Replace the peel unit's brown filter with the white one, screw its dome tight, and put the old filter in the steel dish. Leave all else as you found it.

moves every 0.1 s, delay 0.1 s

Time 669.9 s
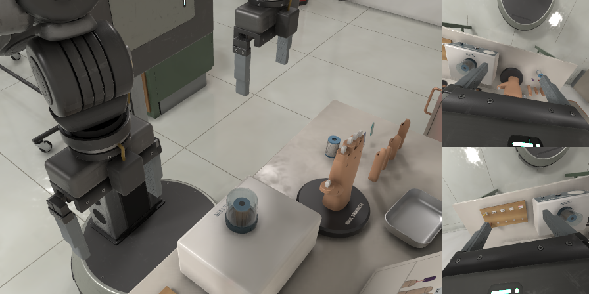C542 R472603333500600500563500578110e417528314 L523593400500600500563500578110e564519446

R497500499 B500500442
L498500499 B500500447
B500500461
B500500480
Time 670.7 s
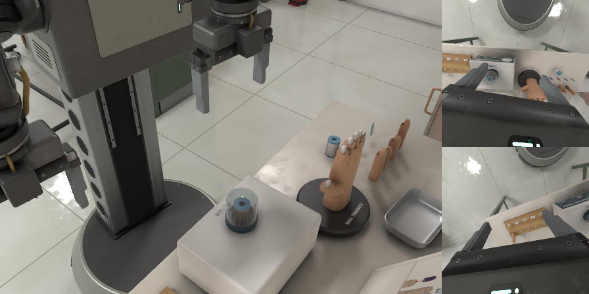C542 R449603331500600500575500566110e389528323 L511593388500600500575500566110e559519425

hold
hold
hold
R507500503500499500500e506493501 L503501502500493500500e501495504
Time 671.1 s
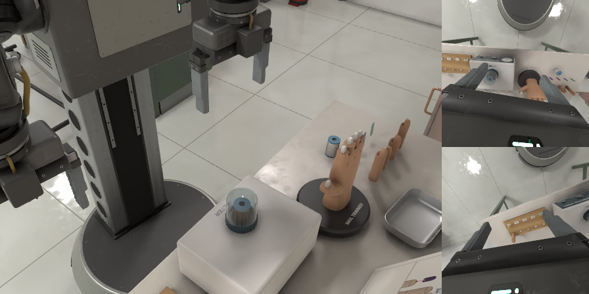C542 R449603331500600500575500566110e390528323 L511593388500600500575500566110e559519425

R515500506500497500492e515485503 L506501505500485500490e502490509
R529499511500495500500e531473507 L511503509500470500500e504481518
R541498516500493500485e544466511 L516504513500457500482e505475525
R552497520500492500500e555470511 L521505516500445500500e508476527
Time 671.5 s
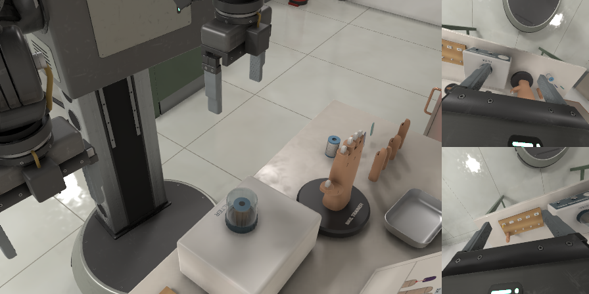C542 R456603334500600500572500569100e395523324 L513594390500600500555500584093e560516428

R556498522500491500493e559481509 L523506518500440500491e515489522
R558499522500490500500e561489508 L523506518500437500500e522502519
R558499521500490499492e559493510 L523507517500437500491e520500520
R558499521500490499500e558495513 L523506517500437500500e518499521
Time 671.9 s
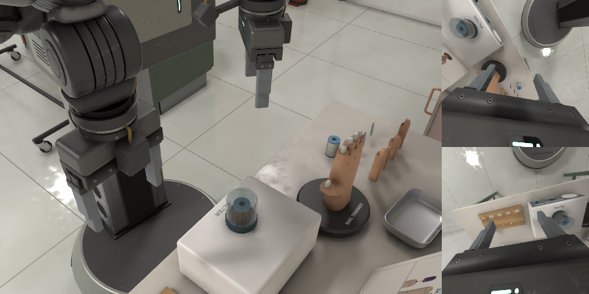C542 R478603341499600500563501578082e418514327 L522596396500600500478500598076e564510437

R557498522500490499493e557497516 L523506518500437500492e519501521
R557499523500490500500e556499520 L522506519500437500500
R557500522500490499495e553501522 L523507518500437500491
R552506519500491499500e549505521 L523506517500437500500
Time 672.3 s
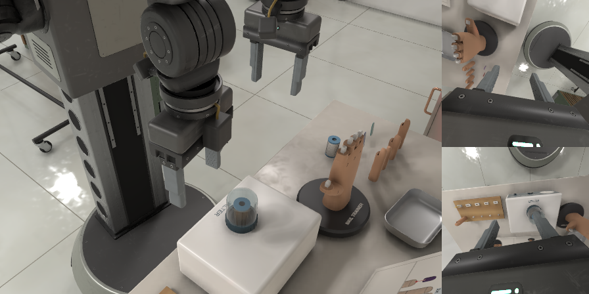C542 R500602350499600500552500585068e441512333 L531599403500600500412500548059e572511445

R544512516500493499500e542509517 L522506517500438500492
R527517510 L520506517500441499500
R511517504500498500500 L518506515500447499500e512503518
R500511500 L514504510500460500500e506500514
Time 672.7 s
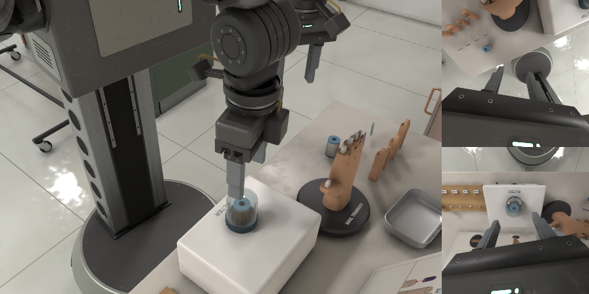C542 R516607355500600500545500589068e458515340 L540602410500600500405500470048e580515452

L508502507500474500500
L503501504500488500500
R500500500 L501501502500495500503
hold
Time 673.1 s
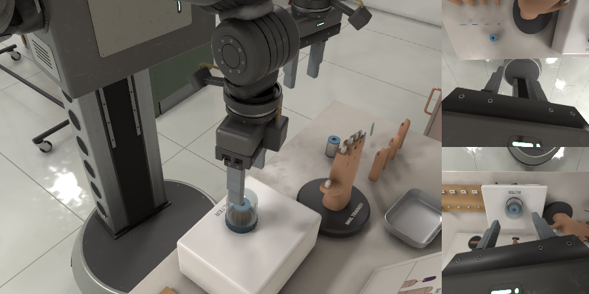C542 R515609355499600500545500590068e459517340 L543603412500600500419500441048e582515457

L500500499501500500497
hold
hold
hold
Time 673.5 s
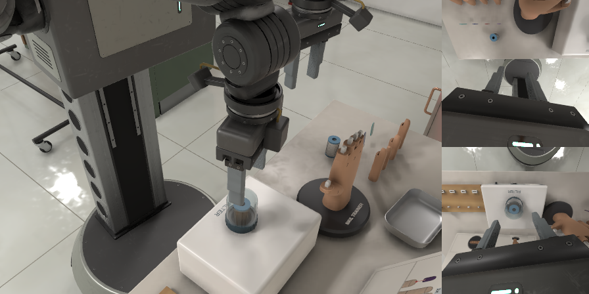C542 R515609355500600500545500590068e459517340 L543603412500600500420500441046e582515456

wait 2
R498505500500500499503
R497511500500500499496
R495522501
R496529501500500500490
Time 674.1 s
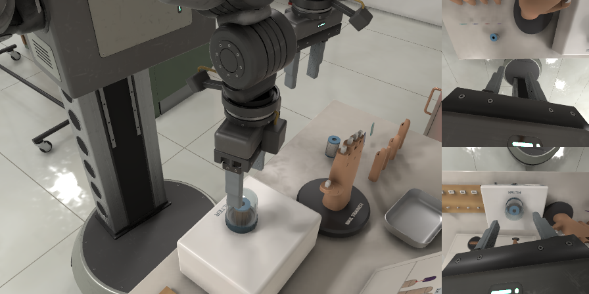C542 R515611355500600500545500590071e459518338 L543603412500600500419500441046e582515456

R497533501
R498530500e507517495
R499523500
R499515500
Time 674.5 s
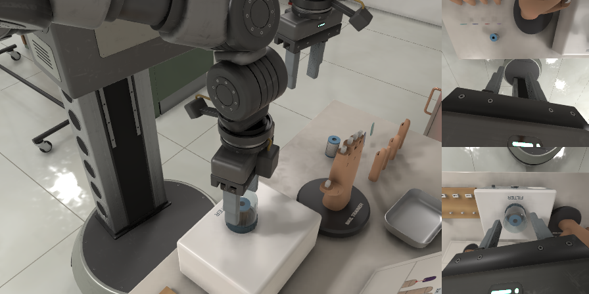C542 R514622355500600500545500590061e461525336 L543603412500600500419500441046e582515456

R500507500
R500503500500500500503
hold
R500500500500500500460
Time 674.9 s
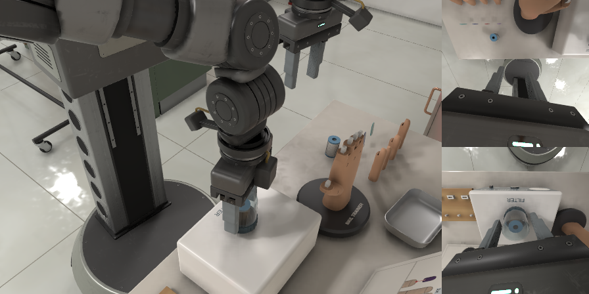C542 R514626355500600500544500590062e462528335 L543603412500600500419500441046e582515456

R500500500500500500460
R500500500500500500460
R500500500500500500460
R500499500500500500460
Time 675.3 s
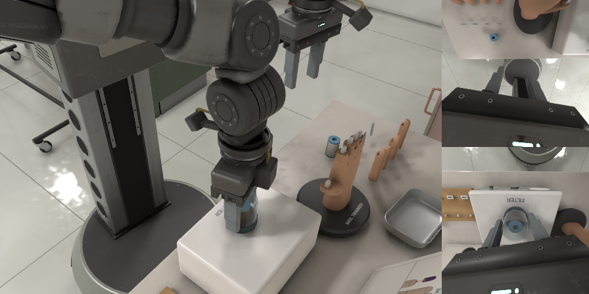C542 R514626355500600500544500590053e462528335 L543603412500600500419500441046e582515456

R500499500500500500490
R500499500500500500490
R500499500500500500490
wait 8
R500498500500476500500
R499498500500451500500e501490506
R499498500500435500500
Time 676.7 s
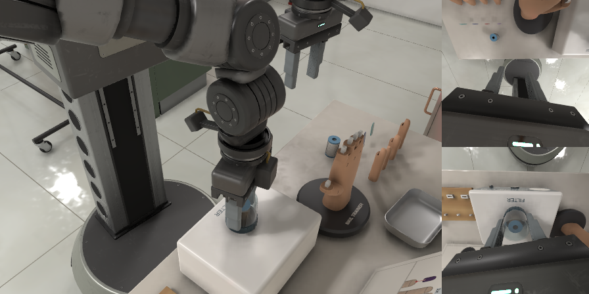C542 R514626355500600500537500593046e462528335 L543603412500600500419500441046e582515456

R500498500500433500500
R500498500500433500500e502488509
R500498500500434500500
R500498500500433500500
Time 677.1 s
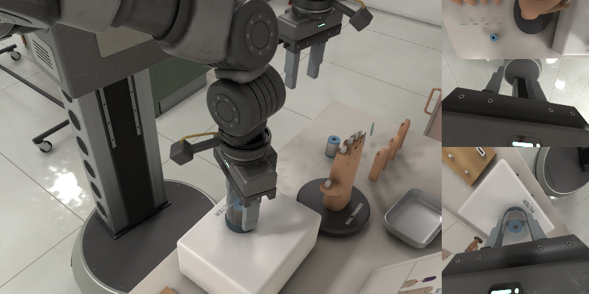C542 R514626355500600500453500588046e463524338 L543603412500600500419500441046e582515456

R500498500500434500500e500496502
R500498500500433500500
R500498500500433500500e499500499
R500498500500433500500
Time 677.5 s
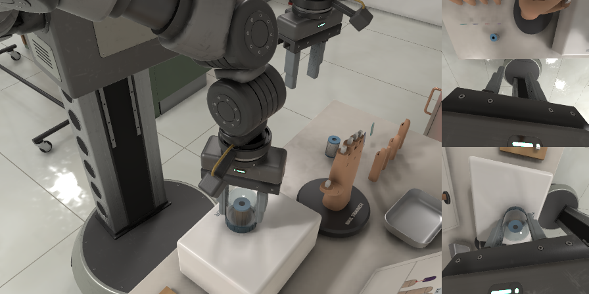C542 R514626355500600500402500519046e464521340 L543603412500600500419500441046e582515456

R500498500500434500500e499502498
R500498500500433500500
R500498500500433500500
R499498500500434500500e499499500
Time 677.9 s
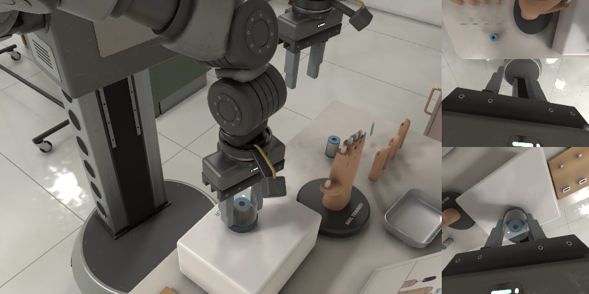C542 R514626355500600500424500435046e464522340 L543603412500600500419500441046e582515456

R499498500500434500500
R499498500500434500500e498503497
R499498500500433500500
R499498500500433500500e499499500
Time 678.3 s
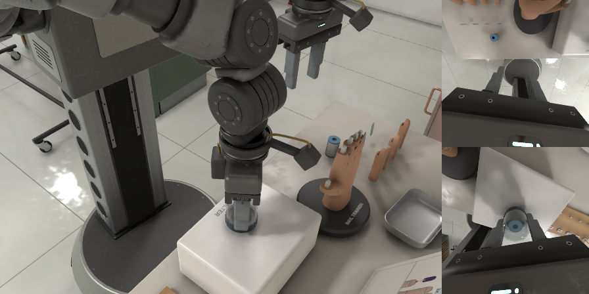C542 R514626355500600500502500400046e464521340 L543603412500600500419500441046e582515456

R499498500500434500500e500498501
R499498500500434500500
R499498500500434500500e499500499
R499498500500434500500
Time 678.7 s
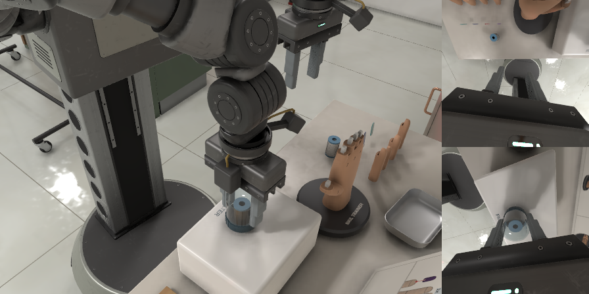C542 R514626355500600500572500430046e464521340 L543603412500600500419500441046e582515456

R499498500500436500500
R499498500500445500500
R499498500500459500500
R499498500500477500500
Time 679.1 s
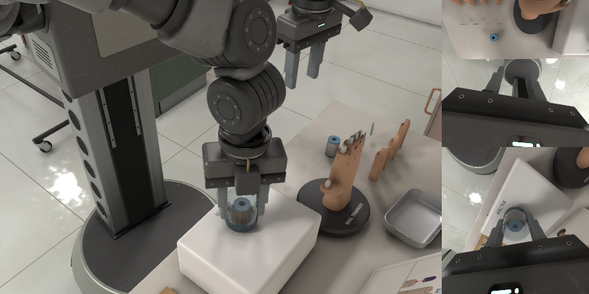C542 R514626355500600500599500517046e464520341 L543603412500600500419500441046e582515456

hold
R499498500500498500500
hold
hold
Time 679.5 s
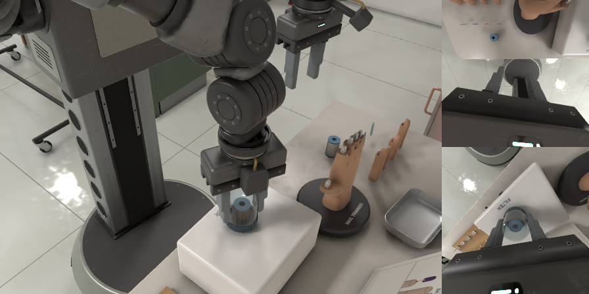C542 R514626355500600500593500537046e464519342 L543603412500600500419500441046e582515456

R499500500
hold
hold
hold
R500500500
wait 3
R500500500500500500515
R500500500500500500514
hold
hold
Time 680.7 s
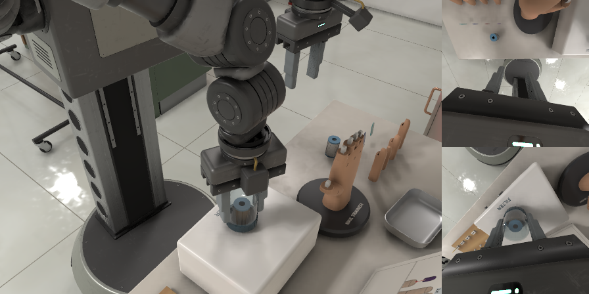C542 R514626355500600500593500537048e464519342 L543603412500600500419500441046e582515456

hold
hold
R499499500500506500500
R499499500500527500500
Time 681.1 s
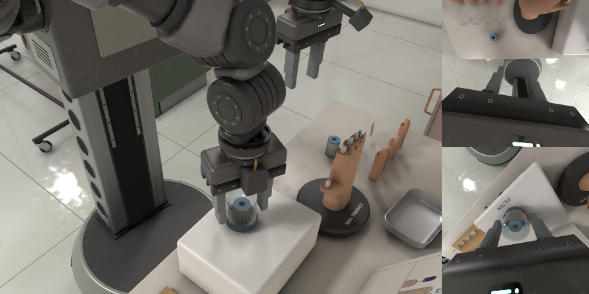C542 R514626355500600500593500537060e464519342 L543603412500600500419500441046e582515456

R499499500500550500500
R500499500500563500500
R500500500500566500500
R500500500500567500500e498509493
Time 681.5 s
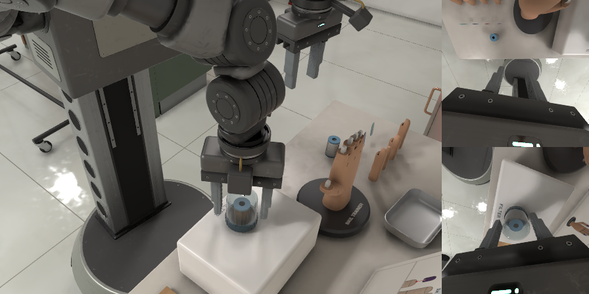C542 R514625355500600500596500473060e463521340 L543603412500600500419500441046e582515456

R500500500500566500500
R500499500500567500500
R500500500500566500500
R500500500500566500500
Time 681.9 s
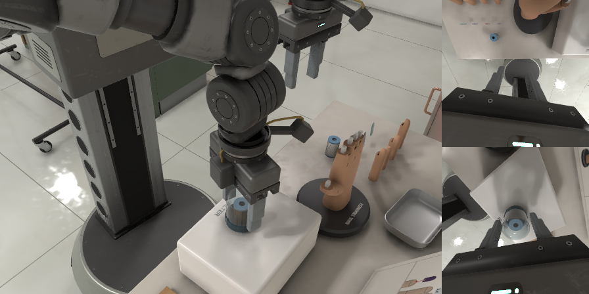C542 R514625355500600500540500408060e462525336 L543603412500600500419500441046e582515456

R500500500500566500500e499510494
R500500500500566500500
R500500500500567500500
R500500500500567500500e500509496
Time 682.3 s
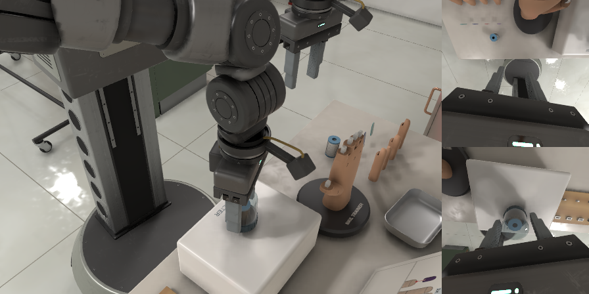C542 R514625355500600500454500411060e462530334 L543603412500600500419500441046e582515456

R500500500500566500500
R500500500500566500500
R500500501500566500500e500507497
R500500500500566500500e501499501
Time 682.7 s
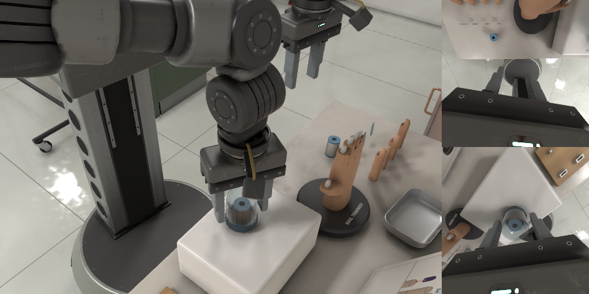C542 R514626355500600500402500480060e461534332 L543603412500600500419500441046e582515456

R500500500500566501500
R500500500500566501500e500503499
R500500500500566500500e500498501
R500500500500566500500
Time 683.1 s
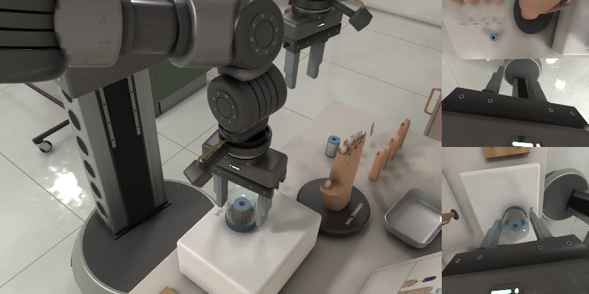C542 R514626355500600500423500564060e462535331 L543603412500600500419500441046e582515456

R500499501500566500500e500500500
R500500500500567500500e500499500
R500500500500563500500
R499500500500552500500
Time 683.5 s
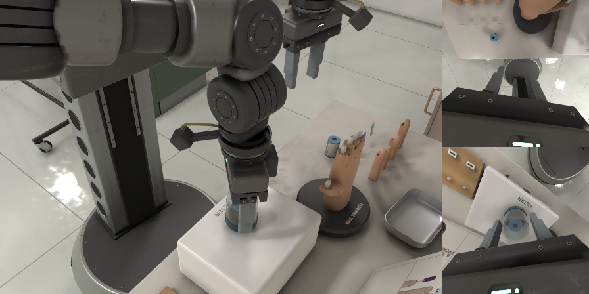C542 R514626355500600500500500600060e462534332 L543603412500600500419500441046e582515456

R499500500500539500460e499505498
R500500499500521500460
R500499500500508500460
R500499499500501500490
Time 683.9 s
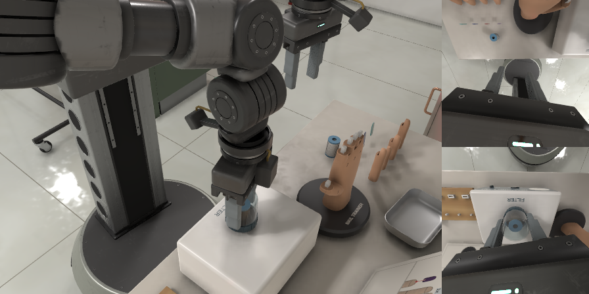C542 R514626355500600500544500590047e461536331 L543603412500600500419500441046e582515456

R500499500500494500490
R500499500500473500490
R500499500500450500500
R500499500500437500500e500488505
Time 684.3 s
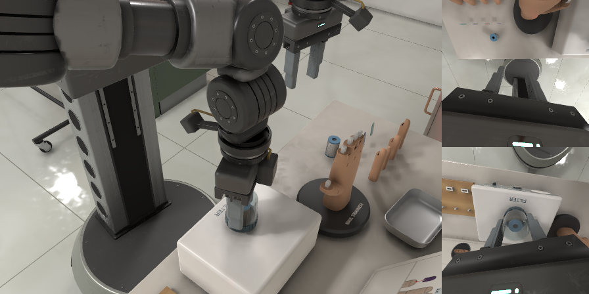C542 R514626355500600500525500597047e461535331 L543603412500600500419500441046e582515456

R500499500500434500500
R500499500500433500500
R500499500500434500500e501488506
R500499500500434500500
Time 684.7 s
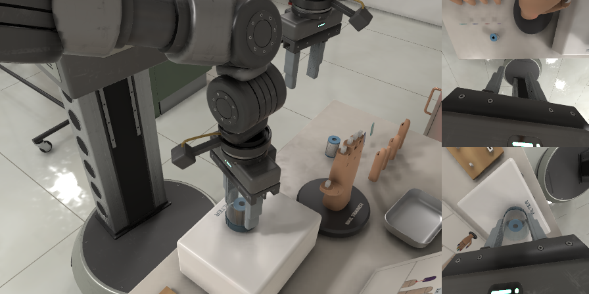C542 R514626355500600500441500581047e462532333 L543603412500600500419500441046e582515456

R500499500500433500500
R500499501500433500500e501488507
R500499501500434500500
R499499501500434500500
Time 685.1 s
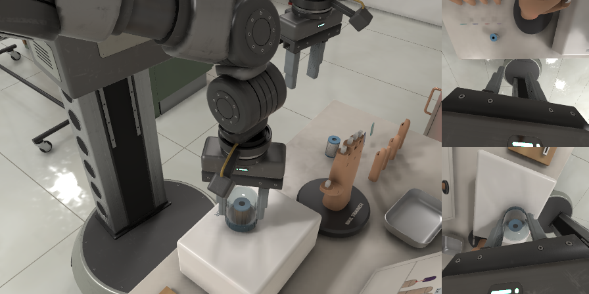C542 R514625355500600500400500505047e462527335 L543603412500600501419500441046e582515456

R499499501500434500500e501488508
R499499501500433500500
R499499501500434500500
R499499501500433500500
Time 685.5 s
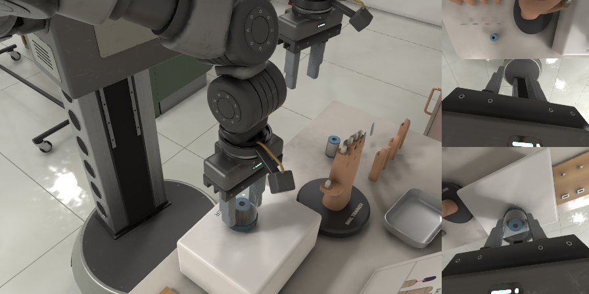C542 R514625355500600500433500426047e463523339 L543603412500600500419500441046e582515456

R499499500500433500500e501495503
R499499500500433500500
R498499500500434500500e499501499
R498499500500434500500
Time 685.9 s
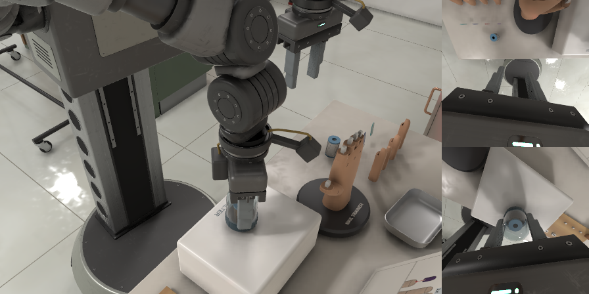C542 R514625355500600500516500401047e464520340 L543603412500600500419500441046e582515456

R498499500500434500500e499502498
R499499500500433500500e500500499
R499499499500433500500
R499499499500433500500e499500500
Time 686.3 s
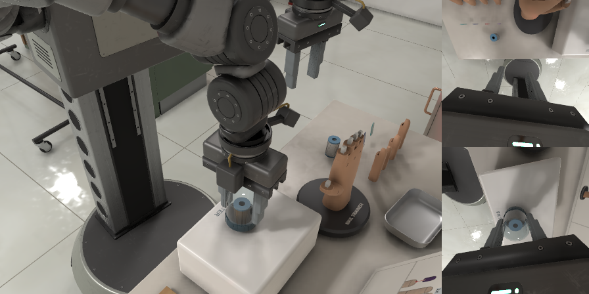C542 R514625355500600500587500450047e463520340 L543603412500600500419500441046e582515456

R499499499500437500500
R499499499500448500500
R499499499500461500500
R499499499500479500500
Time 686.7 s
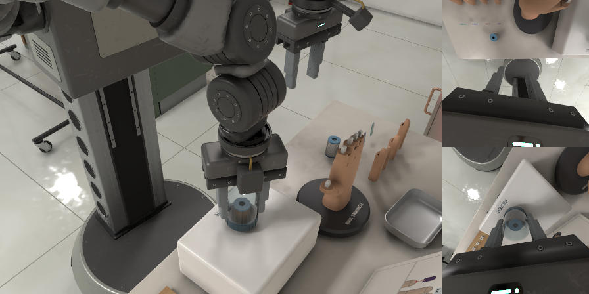C542 R514625355500600500597500525047e463520341 L543603412500600500419500441046e582515456

R499499499500492500500
hold
R500499499500500500500
hold
R500499499500500500515
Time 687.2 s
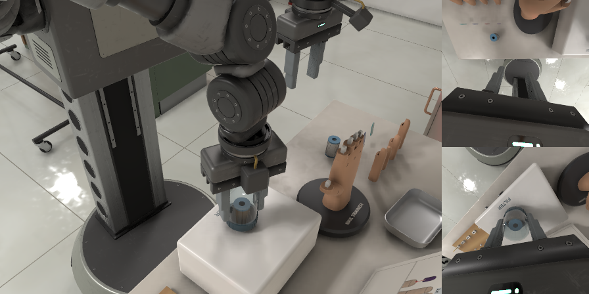C542 R514625355500600500593500537047e464519342 L543603412500600500419500441046e582515456

R500499499500500500513
hold
R499499499500501500500
R499500500
R500500501500516500500
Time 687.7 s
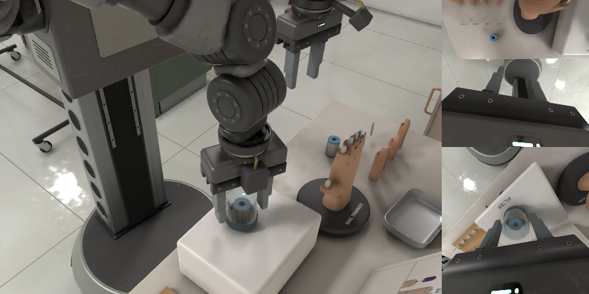C542 R514625355500600500593500538060e464519342 L543603412500600500419500441046e582515456

R500500501500539500500
R500500500500558500500
R500500499500566500500
R500500500500566500500
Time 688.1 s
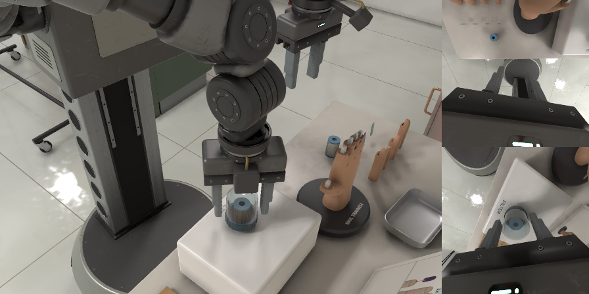C542 R514625355500600500600500495060e463521340 L543603412500600500419500441046e582515456

R500500500500567500500e499510493
R500500500500566500500
R500500500500566500500
R500500500500566500500
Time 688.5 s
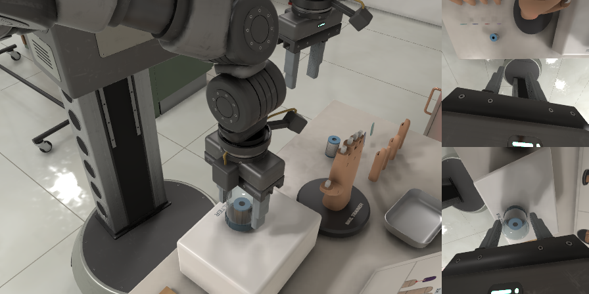C542 R514625355500600500559500419060e462525336 L543603412500600500419500441046e582515456

R500500500500566500500
R500500500500567500500e500509496
R500500501500567500500
R500500501500566500500
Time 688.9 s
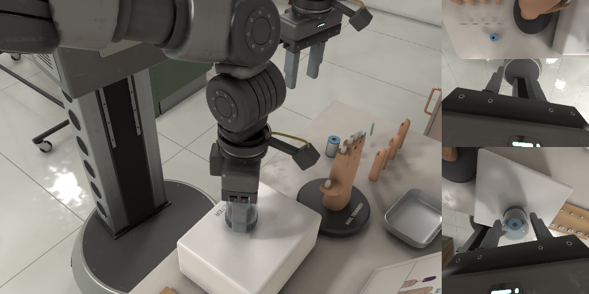C542 R514625355500600500486500401060e461530333 L543603412500600500419500441046e582515456

R500500501500566500500
R500500499500566501500
R500500500500567501500e501501500
R500500500500566500500e501496502
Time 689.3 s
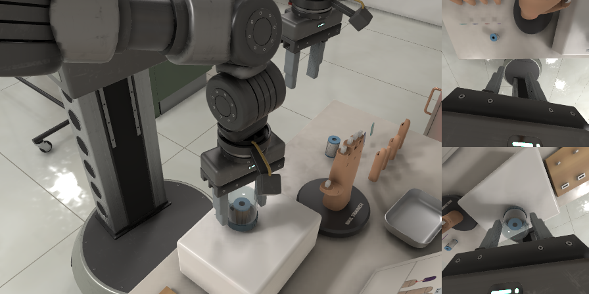C542 R514625355500600500409500459060e461534331 L543603412500600500419500441046e582515456

R500500501500566500500
R499500500500567500500e500501500
R500500500500566500500e500499501
R500500500500566500500
